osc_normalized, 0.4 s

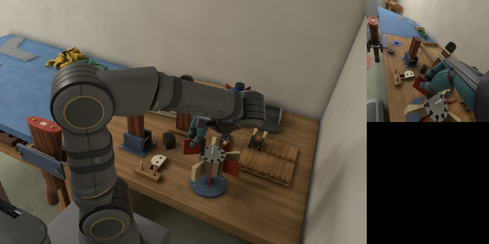R 314 -79 170, -16 29 -94, 78 62 6, 0, tips 13 31 104, 18 44 105, 4 43 106. Base. Camera -220 -282 636, 75 32 -58, 44 -90 6

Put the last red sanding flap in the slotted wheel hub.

[-0.003, 0.002, -0.045, 0.011, -0.026, 0.011, 1.00, 0.000, 0.000, 0.000, 0.000, 0.000, 0.000, 0.000, 0.000, 0.000, 0.000, 0.000, 0.000]
